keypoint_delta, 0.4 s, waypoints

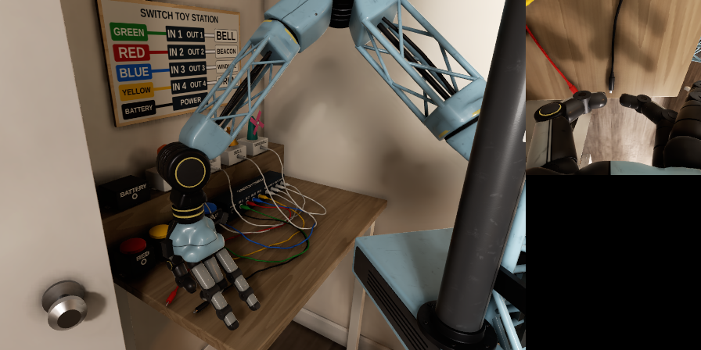R -133 481 573, 4 100 -3, 78 -5 -62, 19, tips 0 -22 158, 30 125 157, 0 20 160, -30 125 157. Base. Camera 528, 0 35 94, 100 0 0

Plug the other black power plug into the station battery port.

R513544511496501502503500496t500500500i500500500m500500500r500500500 B500500500
